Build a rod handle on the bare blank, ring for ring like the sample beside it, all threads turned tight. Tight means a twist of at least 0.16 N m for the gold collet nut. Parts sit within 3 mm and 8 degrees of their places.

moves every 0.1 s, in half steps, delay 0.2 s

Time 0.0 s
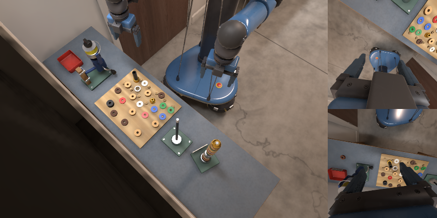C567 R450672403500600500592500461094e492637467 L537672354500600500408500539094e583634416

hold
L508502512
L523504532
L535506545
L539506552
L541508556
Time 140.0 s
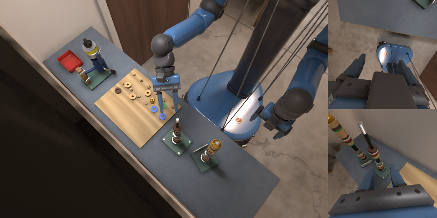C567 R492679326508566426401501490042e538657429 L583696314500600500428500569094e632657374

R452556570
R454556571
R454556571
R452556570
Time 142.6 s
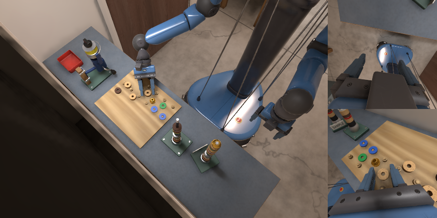C567 R467718363508567426401500490042e534657434 L583696313500600500428500569094e632657374

R500498500500500500484
hold
hold
hold
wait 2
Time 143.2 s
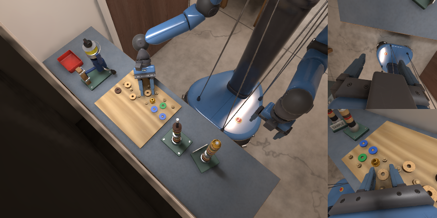C567 R467718363508567426401500490033e534657434 L583696313500600500428500569094e632657374

R500494500
R500484500500500500495
R504466496
R509448487
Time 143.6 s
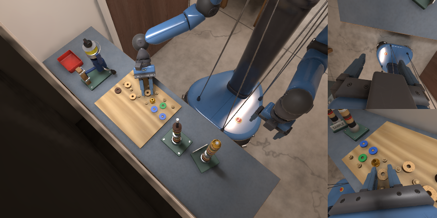C567 R467717363508567426401500490030e534657434 L583696313500600500428500569094e632657374

R517436470
R528426452
R536420440
R537420436
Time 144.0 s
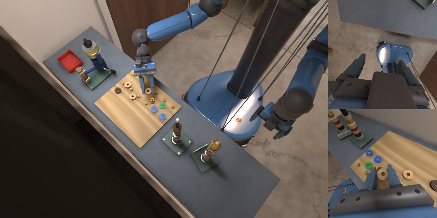C567 R470705358507567426401500490030e537657435 L583696314500600500428500569094e632657374

R537420436
R535420438
R535420438
R535420438
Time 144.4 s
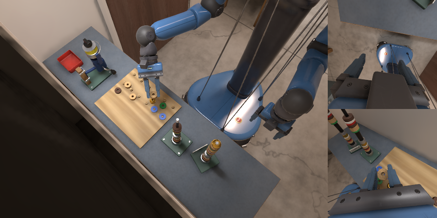C567 R478688344507567426400500490030e539657434 L583696313500600500428500569094e632657374

R535420438
R535420438
R535420438
R537420436
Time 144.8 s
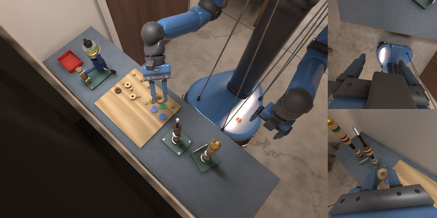C567 R486670330507567426400500490030e535656428 L583696313500600500428500569094e632657374

R538426435
R539434430
R538456435
R532486445
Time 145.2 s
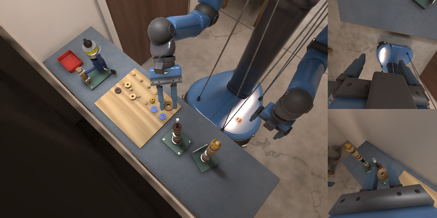C567 R494653316508567426401500490030e530654417 L583696313500600500428500569094e632657374

R521504465
R509504487
hold
R499500501
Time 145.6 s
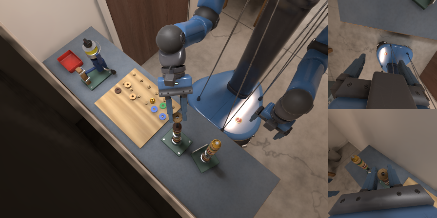C567 R500650305508567426401500490030e529651409 L583696313500600500428500569094e632657374

hold
hold
hold
hold
R500502500
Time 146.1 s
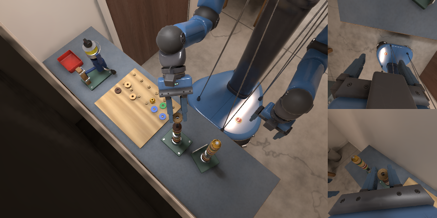C567 R500650305508567426401500490030e529651409 L583696313500600500428500569094e632657374

R500506500
R500518500
R500532500
R501558501
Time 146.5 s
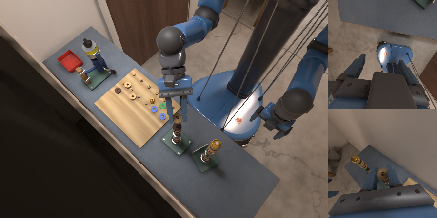C567 R500651305508567426401500490030e530651409 L583696313500600500428500569094e632657374

R500574500
R499568501
R499548501
R501526501
